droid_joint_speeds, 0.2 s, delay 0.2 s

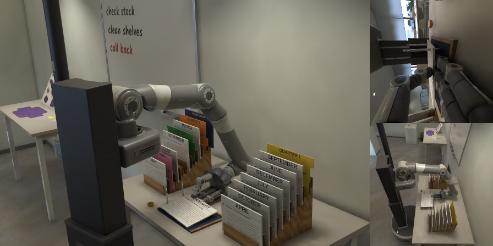R joints 4 92 -9 65 -33 123 -46, 368 -47 42, -95 20 -25, 24 -10 -97, 0, tips 0 -7 172, 30 12 189, 0 15 190, -30 17 190. Torso joints 920. Base. Camera -889 -1152 861, 71 64 -28, 66 -75 -6

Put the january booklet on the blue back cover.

[0.05, 0.05, -0.02, -0.15, -0.13, 0.15, -0.11, 1.00, 0.000, -0.056, 0.033, 0.000, 0.000, 0.000, 0.000, 0.000, 0.000, 0.000, 0.000, 0.000, -0.001, 0.000, 0.000, 0.00]
